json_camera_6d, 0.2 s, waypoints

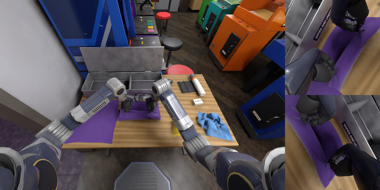R 61 99 687, 17 85 50, -40 -40 83, 0, tips 13 51 120, 22 57 125, 4 56 124, -12 52 122, -28 54 109. L -98 100 687, -16 85 49, -38 41 -83, 0, tips 16 -46 122, 21 -58 126, 4 -54 124, -13 -51 121, -27 -53 109. Base. Head 0 52. Camera 659, 0 -61 -79
{"right": {"position": [0.061, 0.099, 0.687], "rotation": [-0.902, 0.340, -0.266, -0.395, -0.402, 0.826], "gripper": 0.000, "thumb": [0.013, 0.051, 0.120], "index": [0.022, 0.057, 0.125], "middle": [0.004, 0.056, 0.124], "ring": [-0.012, 0.052, 0.122], "little": [-0.028, 0.054, 0.109]}, "left": {"position": [-0.098, 0.100, 0.687], "rotation": [0.910, 0.324, -0.260, -0.382, 0.407, -0.830], "gripper": 0.000, "thumb": [0.016, -0.046, 0.122], "index": [0.021, -0.058, 0.126], "middle": [0.004, -0.054, 0.124], "ring": [-0.013, -0.051, 0.121], "little": [-0.027, -0.053, 0.109]}, "base": [0.000, 0.000, 0.000], "head": [0.001, 0.908]}

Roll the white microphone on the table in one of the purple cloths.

{"right": {"position": [0.061, 0.099, 0.689], "rotation": [-0.902, 0.325, -0.285, -0.405, -0.408, 0.818], "gripper": 0.000, "thumb": [0.018, 0.063, 0.114], "index": [0.020, 0.043, 0.120], "middle": [0.004, 0.052, 0.122], "ring": [-0.012, 0.052, 0.122], "little": [-0.028, 0.054, 0.109]}, "left": {"position": [-0.098, 0.099, 0.689], "rotation": [0.909, 0.315, -0.272, -0.389, 0.414, -0.823], "gripper": 0.000, "thumb": [0.018, -0.063, 0.113], "index": [0.020, -0.043, 0.120], "middle": [0.004, -0.050, 0.122], "ring": [-0.013, -0.051, 0.121], "little": [-0.027, -0.052, 0.109]}, "base": [0.000, 0.000, 0.000], "head": [0.002, 0.908]}
